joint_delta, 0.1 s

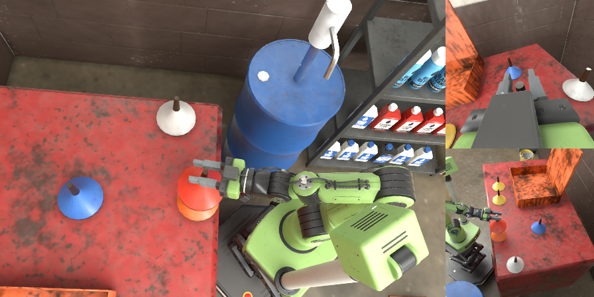R joints -55 -18 -15 140 8 -21 -1, 346 214 285, 81 55 -20, 56 -83 0, 36. Torso joints 178. Camera 144 463 1227, 20 -34 -92, -68 -72 12

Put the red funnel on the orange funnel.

R500501498501499498499529
